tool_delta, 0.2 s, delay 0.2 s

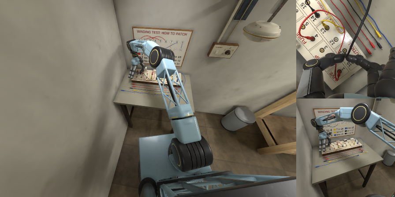R -84 697 841, 22 93 -28, -75 -2 -66, 4, tips 0 -16 157, 30 126 156, 0 11 159, -30 122 160. Base. Camera 787, 0 81 59, 100 0 0

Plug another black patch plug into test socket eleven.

R496499529499501500496t500511493i500500500m500483488r500504496 B500500500
